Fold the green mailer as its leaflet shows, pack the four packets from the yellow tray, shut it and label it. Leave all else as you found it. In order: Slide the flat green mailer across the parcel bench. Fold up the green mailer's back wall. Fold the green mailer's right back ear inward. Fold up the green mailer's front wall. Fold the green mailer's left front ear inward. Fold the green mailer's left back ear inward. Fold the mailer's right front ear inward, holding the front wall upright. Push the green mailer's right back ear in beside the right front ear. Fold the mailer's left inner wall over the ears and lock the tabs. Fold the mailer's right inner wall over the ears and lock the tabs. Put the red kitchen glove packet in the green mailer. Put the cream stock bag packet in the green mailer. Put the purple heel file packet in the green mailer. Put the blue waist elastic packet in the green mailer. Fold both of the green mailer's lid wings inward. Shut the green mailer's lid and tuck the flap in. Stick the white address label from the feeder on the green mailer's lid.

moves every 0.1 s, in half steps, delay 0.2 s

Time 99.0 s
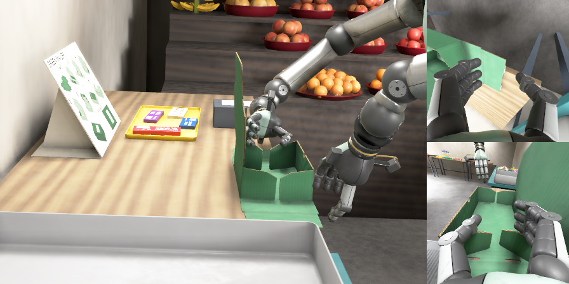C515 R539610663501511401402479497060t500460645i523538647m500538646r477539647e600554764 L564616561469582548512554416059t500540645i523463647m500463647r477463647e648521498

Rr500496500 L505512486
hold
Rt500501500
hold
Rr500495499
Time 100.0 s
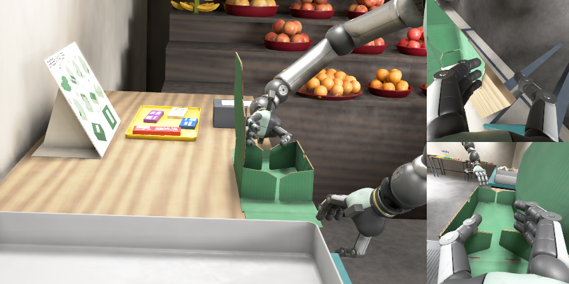C515 R539610663501511401402479497059t500461645i523538647m500538646r477538646e600554763 L565632556460564566520576439060t500539645i523462647m500462647r477462647e641525499

L503554556528506503500e454578529
L500518548515502503500
hold
L499498506
Rr500497501 L500498503500500500500
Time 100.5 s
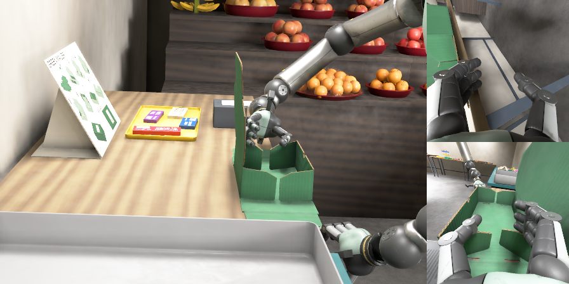C515 R539610663501511401402479497059t500461644i523538647m500538646r477537646e600554763 L565645567462546580516588456060t500539645i523462647m500462647r477462647e628541505

Rt500499501
L495484504499506498500
Rt500499501 L489456509496516498500
L486432511495524497500
Rt500499500 L484426512494526495500
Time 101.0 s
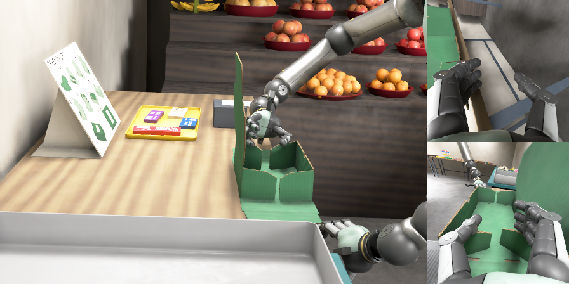C515 R539610663501511401402479497060t500460645i523538647m500538646r477539647e600554763 L564639568469548582514588454060t500539645i523462647m500462647r477462647e628537504

L482426516495526497500
Rr500495499 L479430522496524495500
L472432529498522497500
Rt500501500 L467434539498522497500
L464438548500518497500m500497500e453474514
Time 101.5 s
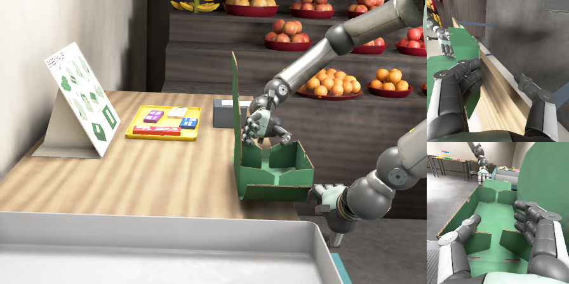C515 R539610663501511401402480497061t500459645i523538647m500538646r477539646e600554764 L559623572486552584507586449058t500539645i523462647m500464647r477462647e626527503

Rt500501500 L459442552502514499500e451482515
L461452554504510499500m500497500e458492518
Rr500499500 L462460558512506499500m500497500
Rt500498500 L462470562513502500500
Rt500497500 L462478565510500500500m500497500
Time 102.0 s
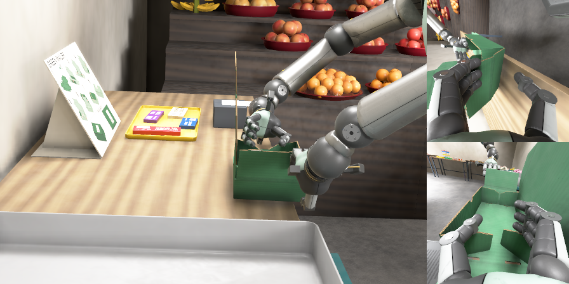C515 R539610663501511401402479497057t500463645i523538647m500538646r477536646e600553763 L550609586497548587502587452059t500539645i523462647m500463647r477462647e615524507

Rt500496500r500499501 L465482565503500500500
L469486567493500501500
Rt500495500r500499501 L478490563483498501500
Rr500498500 L486494554476498498500
Rt500495500r500497500 L494498541473500498500e464472523
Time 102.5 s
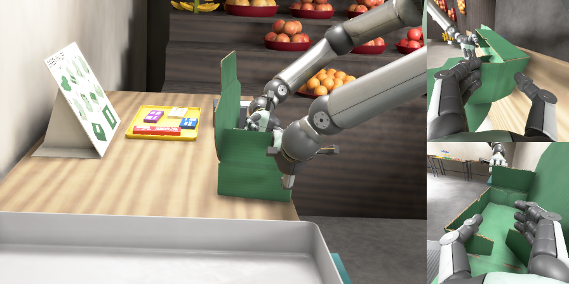C515 R539610664500511401402479497057t500462645i523538647m500538646r477539647e600553763 L541605603498550587502587450059t500539645i523464646m500462646r477462647e605525513

Rt500494500 L497500532474500500500i500497501e466470521
L501506530469500499500i500496501
Rt500494500 L502510532455500497500
Rt500494500 L501512530444500496500
Rt500494500 L499514528438500498500i500495500
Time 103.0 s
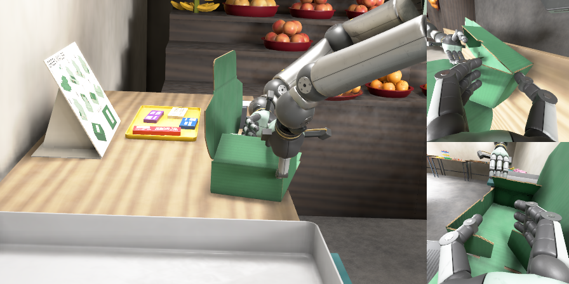C515 R539610663501511401402480497058t500462645i523538647m500538646r477538647e600554763 L540606611498573569502569427062t500540645i523464647m500460646r477462647e595517519

Rt500493500 L499512521450498498500m500500501
L500506513473498498500t500498500i500493500
Rr500498499 L501504504m500500501
Li500491500
Lt500496500i500491500
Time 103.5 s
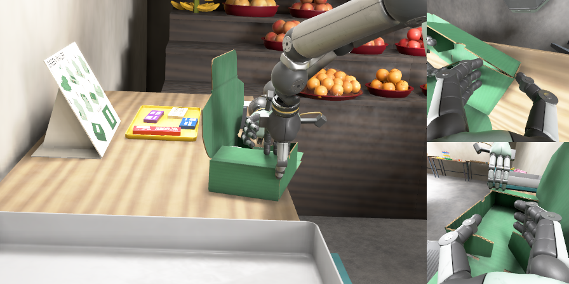C515 R539610664501511401402480497060t500460645i523538647m500538646r477537647e600554763 L540608614499591541502541409063t500542645i523465646m500461647r477462647e584509532

Rr500501500 Li500491500m500501500
Lt500496500i500491501
L500504503497498500500t500499500i500501501m500503500r500503500
L500508500493498501500i500504501m500505500r500505500
Rr500501501 L500512497487496500500t500500501i500505500
L501514494486496498500t500499500i500505500m500505500r500505500
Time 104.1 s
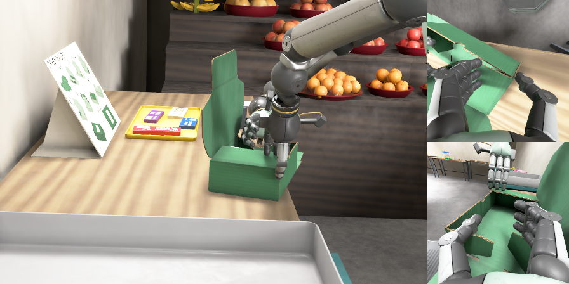C515 R539610663501511401402480497059t500460645i523538647m500538646r477537646e600554763 L540609614499592539501539408062t500541645i523465647m500462647r477464647e583508533

L499516493486498498500t500499500i500505500m500505500r500505500e481490530
L501514492484498500500t500500499i500505500m500505500e480490533
L503516490484498500500i500505500m500506500r500505500
L503522488483498498500r500505500
R506514498r500500499 L502528486482498499500i500505501m500506500r500505500
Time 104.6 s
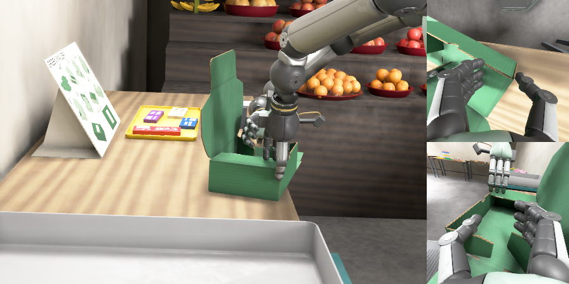C515 R539610664501511401402480497060t500460645i523538647m500538646r477538647e600554763 L540610614499596529502529404057t500541645i523468646m500467647r477466647e579506539

L503532485479498499500i500504501m500506500r500505500
L502536483477498500500t500500501m500506500r500506500
L502542483477498500500i500504502m500506500r500506500
R505514496499500498500 L502546480474498500500i500499502m500507499
L503554478470498501500i500499503m500507499r500506499
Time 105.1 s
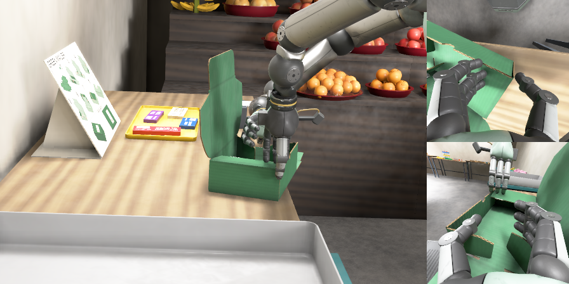C515 R539610664501511401402480497060t500460645i523538647m500538646r477538646e600554763 L540610614500598520502520402051t500542645i523465644m500473647r477469647e576504545

L504562479468496502500i500499504m500507499r500507499
R503514498r500499501 L504570476468496502500
L505578474466496501500m500506500r500506500
R495502497500500500500 L496502495503500500500m500506500r500506500
Lm500501500r500501500
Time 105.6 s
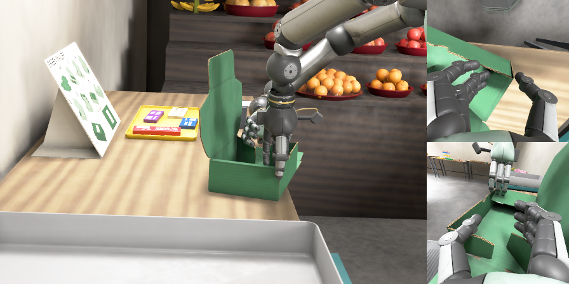C515 R540610664501511401402480497060t500460645i523538647m500538646r477539647e600554763 L540612614501600508502508400044t500542645i523462634m500480647r477474647e572503554

Rr500499500 Lt500496499i500501505m500501499r500501499
Rt500499500 Lt500495499i500503503
Rt500501500
R503504500t500505500i500497500m500498500r500497500 Lt500491499i500506502m500504499r500504499
Rt500512499i500494499m500494499r500494499 Lt500490499i500506502m500505499r500505499
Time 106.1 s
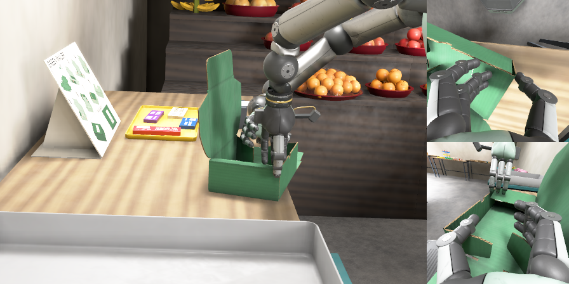C515 R539610664501512401402480496064t500456645i523538647m500538646r477538647e600553763 L539610614502599515502515401040t500540645i523462644m500482646r477476646e574503549

Rt500517498i500492499m500492499r500491499 Lt500489498m500506498r500505499
Rt500513498i500496499m500495499r500494499 Lt500489498i500507501m500506498r500505499
Rt500506499i500499500m500500501r500499500 L505516494t500488498i500509501m500506499r500505499
Rt500499500i500503500m500503500r500502500 Lt500488498m500505499r500506499
Rt500496501m500503501 Lt500487498i500511501m500505499
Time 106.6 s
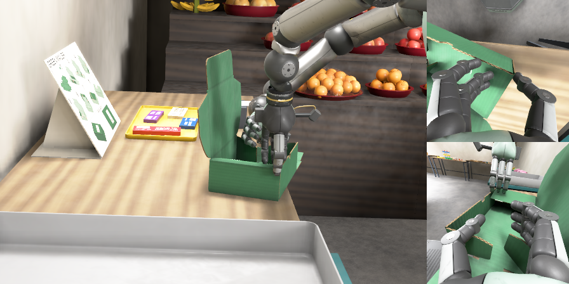C515 R539610664501511401402480497043t500470643i523531646m500531645r477532646e600553763 L539609614502599514502514401032t500536644i523463645m500486645r477479646e574503549

Rt500495501i500504500m500503500r500502500 Lt500486497m500505499r500505499
Rt500495501m500503500r500502500 Lt500485497i500512500r500505499
Rt500495501i500503501r500502501 Lt500484497i500513500m500504499r500505499
Rr500502501 Lt500483496i500514500m500505499r500505499
Rt500496500m500501500
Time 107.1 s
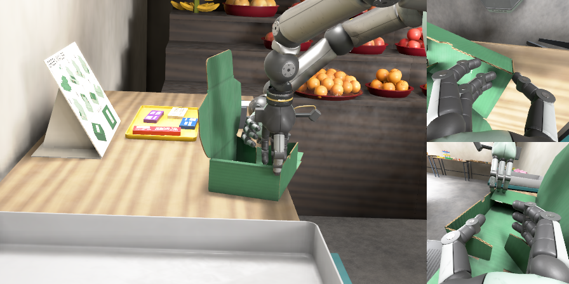C515 R539610664501511401402480497052t500466644i523535646m500536646r477535646e600553763 L539609614502599514502514401027t500535645i523462645m500490645r477484645e575503549

Rr500501500 Lt500481496i500516500m500505499r500505499
Rt500497500m500501500 Lt500480495i500516499m500505498r500505499
Ri500501500
Lt500479494i500518499m500505498r500505498
Lm500503499
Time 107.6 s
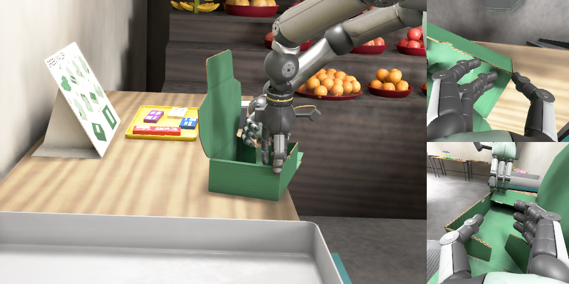C515 R539610664501511401402480496055t500464644i523537647m500537646r477537647e600553763 L539609614502599514502514401023t500534645i523462645m500493644r477486645e575503549

R500510497 L504514499501504502500t500485496i500514500m500495501r500498500
R500518497 L506512501511508501500t500497499i500506501m500484503r500484502
R502518499 L504508499517510502500t500505500i500500501m500469503r500481503
L504506499518510504500t500507501i500497501m500471503r500478502e515510471
Rt500497500 L500504497520510502500t500507501m500476501r500486501
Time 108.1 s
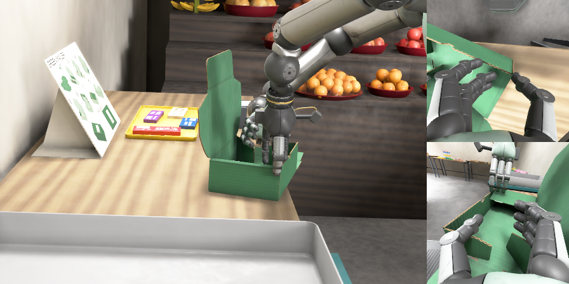C515 R538610663501512401402480496056t500464645i523537647m500537646r477538647e599554763 L539610614502597524496524403044t500536644i523465646m500475646r477473646e577505544

L495498494521512501500t500505501i500498500m500490500r500490500
L485498497516512500500t500502501m500498500r500494500
L472500504507512502500t500499500
L465502510501512502500m500502500r500499500
L463502511500512500500r500502500
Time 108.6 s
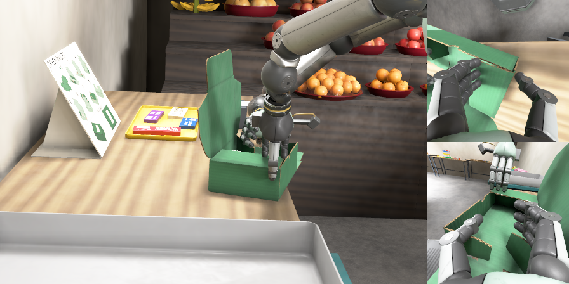C515 R538611663502512401402480496056t500463644i523537647m500537646r477538647e599553763 L536610614504593536486536408063t500541645i523462647m500461647r477460647e579507539

L463502511500512500500
L463502511500512500500i500501500
L464502513500510500500
L467504513500508500500
L479504509m500501499
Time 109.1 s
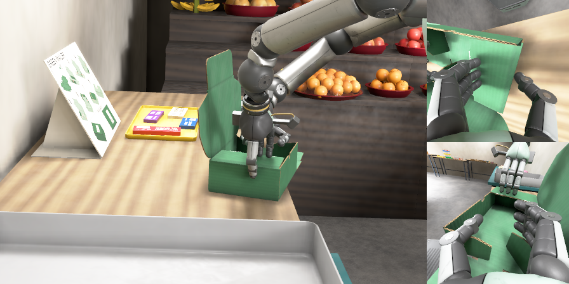C515 R538611663502512401402480496056t500463644i523537647m500537646r477538647e599553763 L526610617508593536476537410061t500540645i523462647m500461647r477462647e574508549

hold
hold
hold
hold
Lm500500501
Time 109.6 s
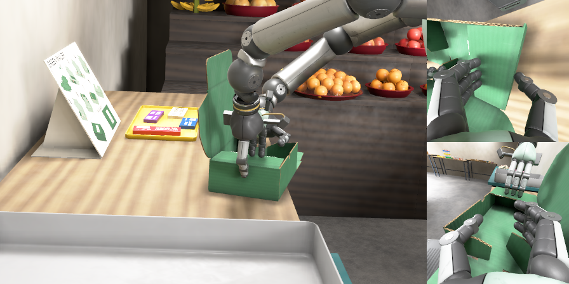C515 R538611663502512401402480496056t500463644i523537647m500537646r477538647e599553763 L523611618509593536475537411060t500540645i523462647m500462646r477462647e572509552

L502502499
hold
hold
hold
L499506496494500502500t500497500i500504500m500504500r500504500
L496510495488502504500t500495500i500505500m500505500r500505500
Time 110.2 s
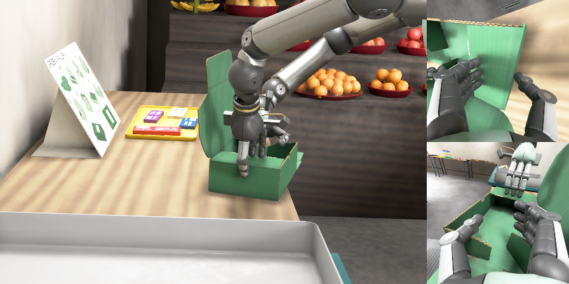C515 R538611663502512401402480496056t500463644i523537647m500537646r477538647e599553763 L523611618509593536475537411060t500540645i523462647m500462647r477462647e572509552

L495510497485502504500t500495500i500505500r500505500
L495508497485500504500t500495500i500505500m500505500r500505500
L495508497485500504500t500495500i500501500m500501500r500501500
L496508495487500503500t500495500i500499500r500499500
L496510498487500503500t500494500r500499500e490494533
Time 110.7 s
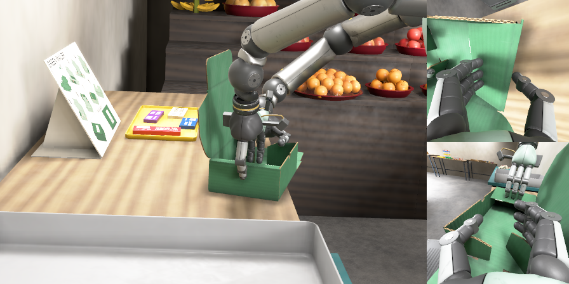C515 R538611663502512401402480496056t500463644i523537647m500537646r477538647e599553763 L522613617506597524473525407051t500534645i523466647m500466647r477466647e570507558

L496510498485500504500t500494500e491490535
L496510498485500504500t500494500
L496512495485500504500t500494500
L495512497485500504500t500499500i500501500r500501500
L496516498482500504500t500495498i500504499m500504499r500504499e490516536
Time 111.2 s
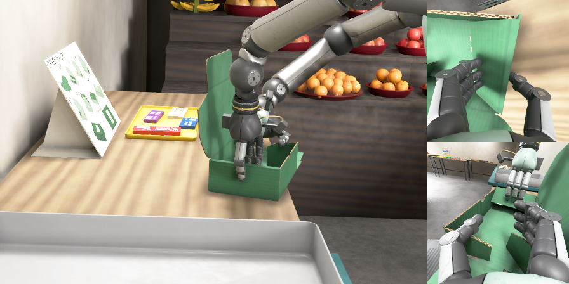C515 R538611663502512401402480496056t500463644i523537647m500537646r477538647e599553763 L521616616503599512472513405044t500526645i523464647m500465647r477465647e569506565

L498522497481500505500e490524536
L499528496481500505500t500495499i500504500m500504500r500504500e491526537
L499528496482500504500m500503500r500503500e492522539
L499526496484500505500t500497500i500503500m500503500e494524535
L502522499484500505500t500497500i500503500m500503500r500503500e495526532
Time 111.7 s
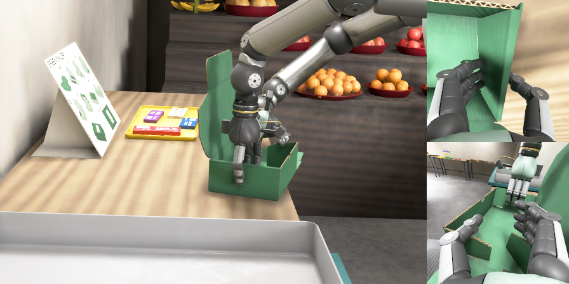C515 R538611663502512401402480496056t500463644i523537647m500537646r477538647e599553763 L520622615499600495472495404035t500521644i523468646m500468646r477468646e567510574

L503516500485500504500i500503500m500503500r500503500e496520534
L503510500490500503500t500498500i500503500m500503500r500503500e496512524
Lt500498500i500503500m500503500r500503500e499506511
Lt500497499i500503500m500503500r500503500
Lt500496499i500503500m500503500r500503500
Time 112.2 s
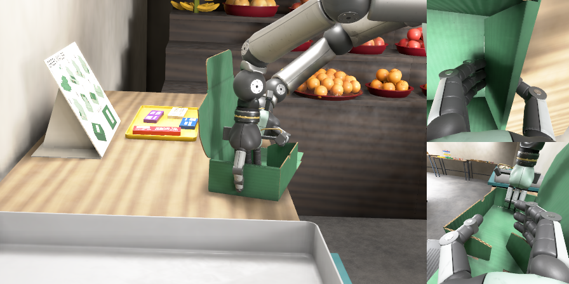C515 R538611663502512401402480496056t500463644i523537647m500537646r477538647e599553763 L520624616496599486472486405029t500518644i523472646m500472646r477472646e566514580

R500500497500500500500 Lt500495499i500503500m500504500r500504500
Lt500494498i500504499m500504499
Lt500493498i500504499m500504499r500504499
Lt500493498i500504499m500504499r500504499
L503498500t500492497m500504499r500505499
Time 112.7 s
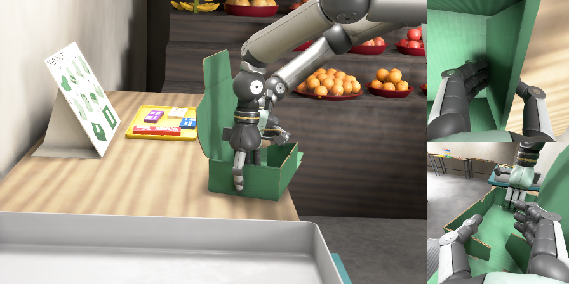C515 R538610663502513401402480496058t500462644i523537647m500537646r477538647e599553763 L520625615496599486472486405024t500516643i523474646m500474646r477474646e566514580

R503504498 Lt500491497i500504499m500505499
R502512496497500500500 L503496500t500490497i500505499m500506499r500505499
R502516496 L503496500503500500500t500489496r500506499
R503516498499502498500 Lt500488495i500506499m500506499
L502498499506500498500t500487495m500506499r500506499
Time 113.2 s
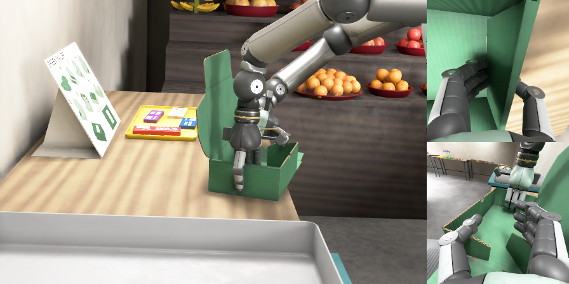C515 R538610663502512401402480496058t500462644i523537647m500537646r477538647e599553762 L520624615496599487472486405022t500516644i523476646m500476646r477476646e566513579

R503514500499500498500 L500498497519500495500t500486494i500506499m500507498r500507498
L502498496531500491500t500485494i500507499m500508498r500507498
L501498494535500490500t500484493r500508498
L501498494535500490500t500484493i500507498m500508498r500508498
L501498494534500491500t500484493i500508498m500509498r500509498
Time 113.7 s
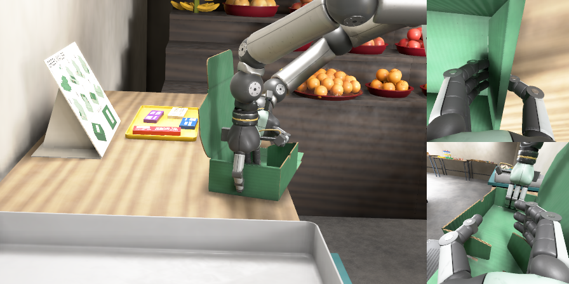C515 R538611663502512401402481496057t500462644i523537647m500537646r477538647e599553763 L520624615501600506472506404018t500513643i523477646m500477646r477477646e567515568

L500498497534500491500t500484493i500509498
L500498497535500490500t500484492i500509497m500510497r500510497
L500498497529500492500t500484492i500509497
L501498502515500496500t500484493i500509497m500509497r500509497
L504498505496500501500t500484493i500510497m500510497r500510497
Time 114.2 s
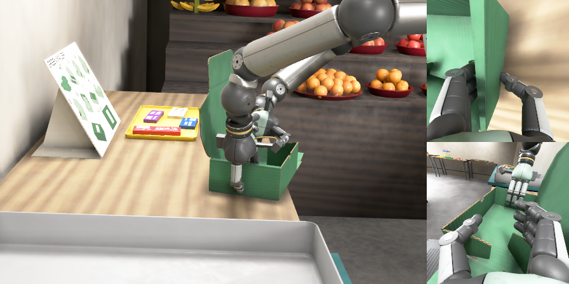C515 R538611663502513401402481496057t500462644i523537647m500537646r477538647e599553763 L519624613509593534474536410012t500509642i523480646m500480646r477480646e571520555

L505498509475500507500m500511497r500511497
L504496512457500510500t500484492i500510496m500511496r500511496
L504496512451500513500t500482491e478468583
Rt500503500i500496500m500497500r500495500 L504498512450500514500t500480489m500509497e477474594
L505498509450502514500e482484603
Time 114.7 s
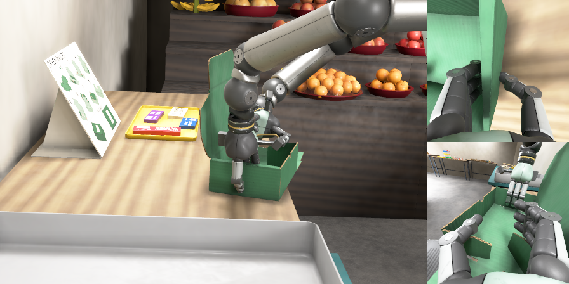C515 R538611663502512401402481496057t500462644i523537647m500537646r477538647e599553763 L519624614503599511473511404010t500510643i523483645m500483645r477483645e568515565

Rt500499501i500501500m500501501r500501500 L503498508460502511500t500477487i500507498
L501500504478500507500t500476485r500507498
L501500502t500474484
hold
Lt500471482i500508498m500509498r500509498
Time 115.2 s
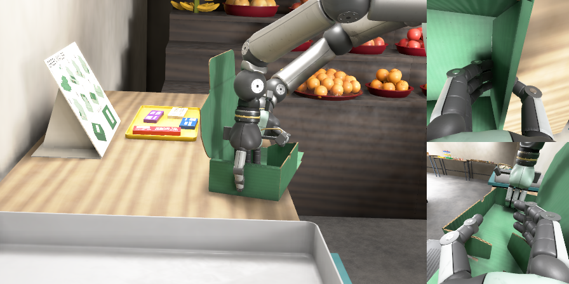C515 R538611663502512401402481496057t500463645i523537647m500537647r477538647e599553762 L520624615495599485472484405009t500511644i523485644m500485644r477485644e566513580

hold
hold
L502498503510500497500t500474483i500508498m500509498r500508498
L502498503522500493500
L502498499528500491500
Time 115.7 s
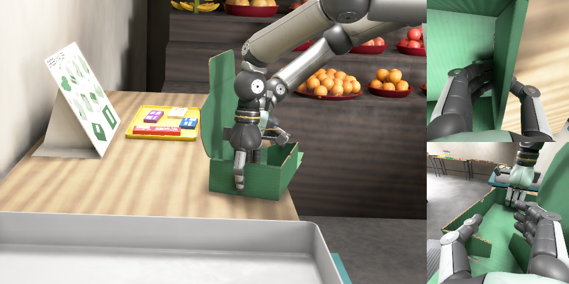C515 R538611663502512401402481496057t500462645i523538647m500537647r477539646e599553762 L520624614497599489472489405004t500508643i523486644m500486645r477486644e566513578

L502498499529500492500t500474483m500509497
L502498499529500492500
L502496499529500492500
L501498502529500492500i500509497m500510496r500510497
L501498502529500492500
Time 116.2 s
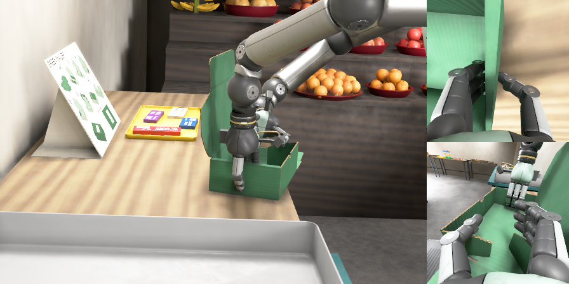C515 R538611663502512401402481496057t500462645i523538647m500537647r477539646e599553763 L519624614504599513472514405003t500506642i523485645m500485645r477485645e568516563

L501500502529500492500
L501498502528500493500t500477485i500511495m500512495r500512495
L502498503519500495500
L504498505504500499500
L503498508481502505500t500479487i500512495r500513494
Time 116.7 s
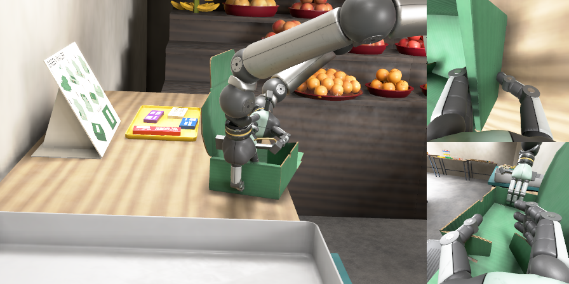C515 R538611663502513401402481496057t500462645i523538647m500537647r477539646e599553763 L519624613510593536474537411003t500505641i523484645m500484646r477484646e571521554

L504496512462502510500e479470557
L505496513453500511500e473464577
L505498513451500513500
L504498512450500514500
L503498510453500514500t500477485i500510496r500511496
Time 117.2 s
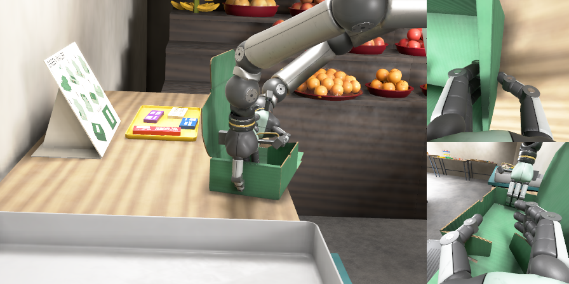C515 R538611663502512401402481496057t500462645i523538647m500537647r477539646e599553763 L520624614502600506472506404003t500506642i523485645m500485645r477485645e567515568

L503498508469500509500
hold
Lt500475483i500508497m500510496r500509497
hold
hold
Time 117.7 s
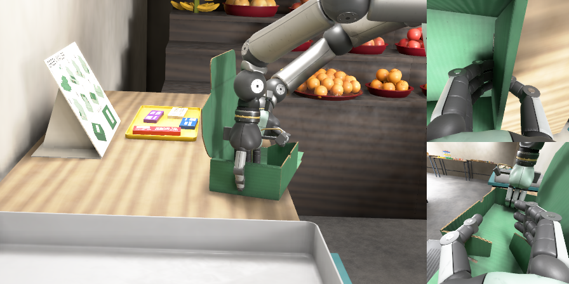C515 R538611663502512401402481496057t500462645i523538647m500537647r477539646e599553762 L520624615496599484473484405004t500508643i523486644m500486644r477486644e566514580

R501488492500504500500t500499500 L503498500510500497500
R499464476504508499500t500494500i500505500m500506500r500503500 L504498499523500494500
R482454435513514500500t500485500i500514500m500514500r500512500 L506496495529500492500
R466464402522524498500t500480500i500519500m500519500r500518500 L507498492529500492500
R457472384526530497500m500515500r500515500e459498464 L505498494529500492500
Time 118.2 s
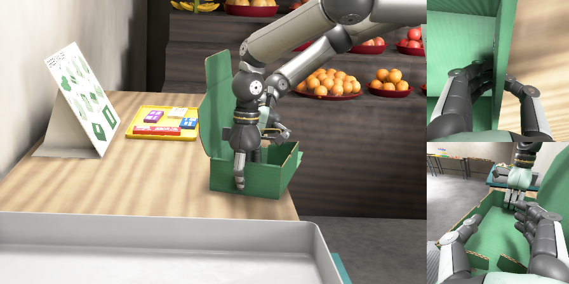C515 R535605654494520402402482503075t500454646i523546647m500546647r477546647e600551764 L520624615500600501472501404003t500506642i523485644m500485645r477485644e567514571

R459480385524532499500t500490499m500509499e451502450 L505500494527500492500t500477485i500511497m500512496r500511496
R461486391517526499500 L503498498518500496500
R471500401512518499500
R478510410506510501500i500501500 Lt500479487i500513496m500513495
R485512423
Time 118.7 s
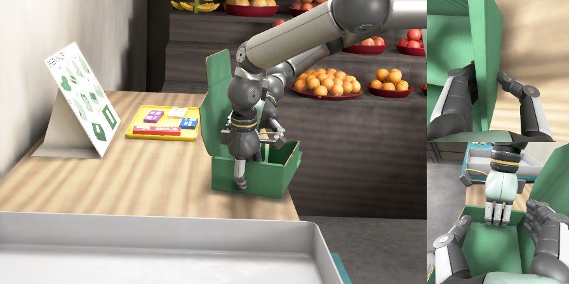C515 R525602628475535410404483520099t500442645i523557647m500558647r477557647e588554751 L521624615504598517472518406003t500505641i523484645m500484645r477485645e569516561

R493508455
R498502484 L502498499500500500500
hold
hold
hold
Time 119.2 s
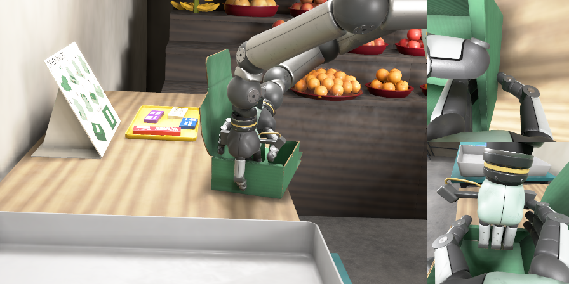C515 R522604617473536411404482522100t500441645i523558647m500558647r477557647e584557742 L521624615505598517472518406003t500505641i523484646m500484645r477485645e569516561

L503500500
hold
L504498502
hold
hold
hold
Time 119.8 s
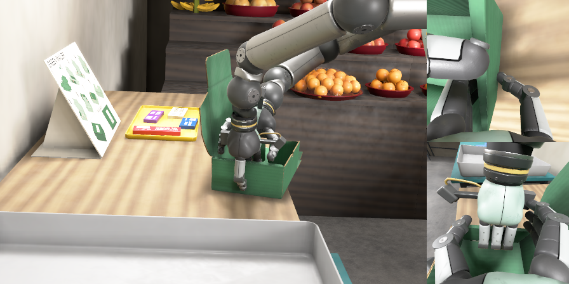C515 R522604617473536411404482522100t500441645i523558647m500558647r477557647e584557742 L521624615505598517472518406003t500505641i523484646m500484645r477485645e569516561

R514512502500498500500e496498498 L502498499t500484491i500510496m500511496r500510497
R522524503500496500500e502504499 Lt500489495i500507497m500508497r500506498
R517528502500496500500 Lt500494498i500504499m500505499r500504499
R508524501t500499500 Lt500496499i500503499m500503499r500502499
R507522502 Lt500497499i500502499m500502499r500501499
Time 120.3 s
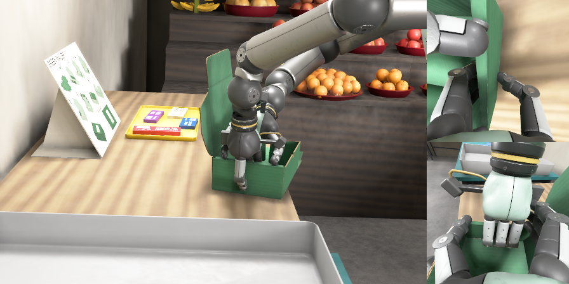C515 R525607617475535410404482520099t500442645i523558647m500558647r477558647e585558742 L521624615505598517472518405005t500506642i523483646m500484646r477484645e569516561

Rt500497500 Lt500498499i500502499
R504520502 L502496499t500497499r500502500
Rt500496500 Lt500498499r500501500
Rt500496500r500498500 Lt500498500m500502500
Rt500496500 Li500502500
